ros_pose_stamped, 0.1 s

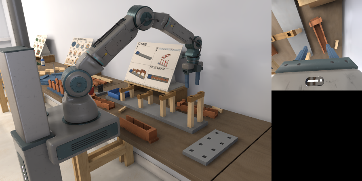R 665 -142 176, -1 0 -100, 99 -15 -1, 66. Base. Camera -329 -837 548, 61 73 -32, 75 -66 -5
pose: {position: {x: 0.6648, y: -0.1421, z: 0.1757}, orientation: {x: -0.759, y: -0.651, z: 0.002, w: 0.002}}
gripper: {position: 0.0659}
base: {forward: 0.0000, left: 0.0000, turn_left: 0.000}

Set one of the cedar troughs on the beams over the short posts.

pose: {position: {x: 0.6873, y: -0.1531, z: 0.1216}, orientation: {x: -0.675, y: -0.738, z: -0.001, w: -0.001}}
base: {forward: 0.0002, left: 0.0000, turn_left: 0.000}
